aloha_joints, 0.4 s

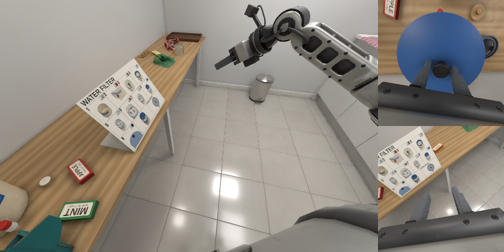R joints 62 63 -45 100 -100 61 0, 567 -286 364, 66 38 -65, 50 -87 0, 47. L joints 73 73 -54 59 -105 105 -152, 414 603 297, 0 0 -100, -70 71 0, 42. Torso joints 481. Base. Camera 117 -23 575, 66 -20 -73, -29 -96 0
[1.281, 1.273, -0.937, 1.035, -1.832, 1.828, -2.659, 0.38, 1.082, 1.108, -0.786, 1.746, -1.737, 1.072, 0.005, 0.42, 0.481, 0.000, 0.000, 0.000]

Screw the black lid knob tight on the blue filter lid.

[1.262, 1.263, -0.896, 1.031, -1.856, 1.843, -1.776, 0.38, 1.081, 1.108, -0.786, 1.745, -1.737, 1.072, 0.005, 0.42, 0.481, 0.000, 0.000, 0.000]
